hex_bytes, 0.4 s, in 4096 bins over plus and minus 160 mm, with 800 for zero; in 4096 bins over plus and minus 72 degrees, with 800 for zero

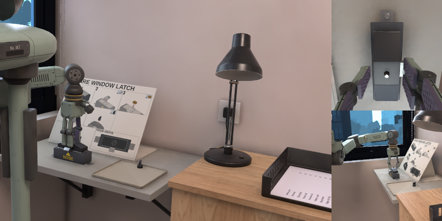R -318 469 1572, -1 100 0, -45 0 -89, 48. Camera 1347, 1 21 98, 100 -6 0

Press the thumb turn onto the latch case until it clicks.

9067C16B98008058DA9A7
